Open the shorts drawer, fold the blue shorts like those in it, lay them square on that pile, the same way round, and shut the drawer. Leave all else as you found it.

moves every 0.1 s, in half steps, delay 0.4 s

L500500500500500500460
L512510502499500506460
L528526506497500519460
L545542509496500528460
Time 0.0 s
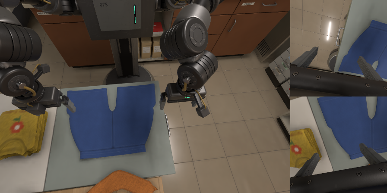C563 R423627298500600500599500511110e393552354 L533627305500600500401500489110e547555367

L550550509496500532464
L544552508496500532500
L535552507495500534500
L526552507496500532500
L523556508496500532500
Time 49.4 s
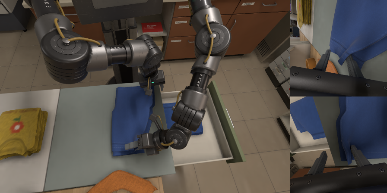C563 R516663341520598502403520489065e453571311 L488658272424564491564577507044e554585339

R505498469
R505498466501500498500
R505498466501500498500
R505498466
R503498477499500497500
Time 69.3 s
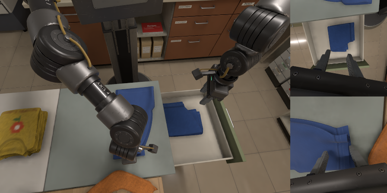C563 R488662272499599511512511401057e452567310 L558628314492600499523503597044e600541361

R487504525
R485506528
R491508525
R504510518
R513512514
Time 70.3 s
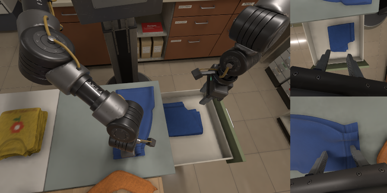C563 R487664278499599510512510401062e447567308 L558628314492600499523503597044e600541361

R532500504
R526500503
R520498502
R509494496
R501486489
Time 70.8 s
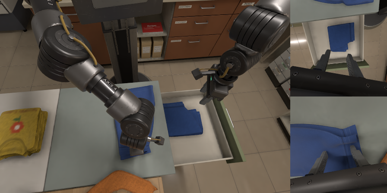C563 R495665280499599510512510401062e454569312 L558628315492600499523503597044e600541361

R494480481
R492478477
R491484479
R487492482
R483500484
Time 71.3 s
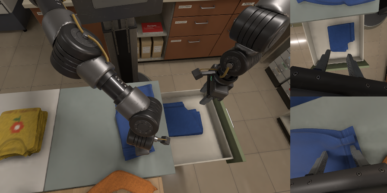C563 R498663279499599510512510401062e460569315 L558628315492600499523503597044e600541361

R479502484
R475502484
R472502485
R466504486
R467506489
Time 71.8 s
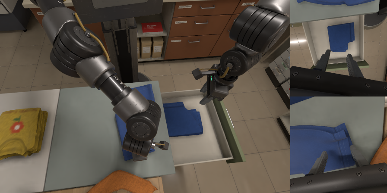C563 R496661274499599510512511401062e459569315 L558628315491600499523503597044e600541361

R477506492
hold
hold
hold
hold
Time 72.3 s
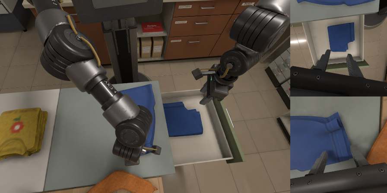C563 R489662271499599510512510401062e455568312 L558628314491600499523503597044e600541361

R508502502500494500500
R518504501500490500500
R526506503500486500500
R527504501500484500500
R526504503500484500500
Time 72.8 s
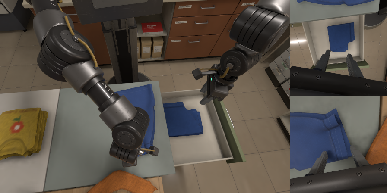C563 R488662271499599510512510401062e454569312 L558628315491600499523503597044e600541361

R523504503500484500500
R517504502
hold
hold
hold
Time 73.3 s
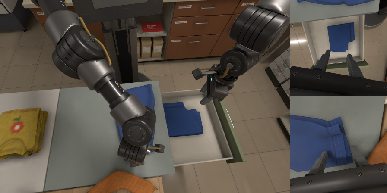C563 R494663271497599510523511403062e462573317 L558628315491600499523503597044e600541361

hold
hold
hold
Re503506504
hold
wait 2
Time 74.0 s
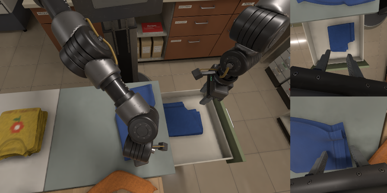C563 R496663271497599510526511404062e464573318 L558628314492600499523503597044e600541361

hold
R499506502
R498510504
hold
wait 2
Re507514508
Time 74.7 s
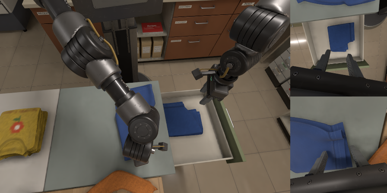C563 R496664271497599510526511404062e464574318 L558628314492600499523503597044e600541361

R495500497 B500500502
R493500496 L505500503500498500500 B500500506
R487498495499502502500e489490492 L510498507 B500500511
R486500497e484486487 L516500513500496500500 B500500515
R483500498500504500500e480486482 L516500513500496500500 B500500517
